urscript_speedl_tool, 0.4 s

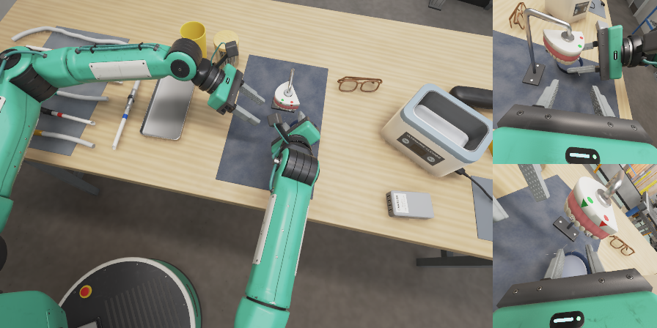R 138 603 361, 13 52 84, 69 -66 30, 40. L 37 566 371, 79 55 -26, -21 -15 -97, 60. Camera 1461, 2 93 37, 100 -2 0

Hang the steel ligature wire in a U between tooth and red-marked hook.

speedl(in_tool([0.000, 0.000, 0.000, 0.00, 0.00, 0.00]), a=5) # right
rq_move(163) # right
speedl(in_tool([0.001, 0.021, -0.037, 0.00, 0.00, 0.00]), a=5) # left
rq_move(115) # left
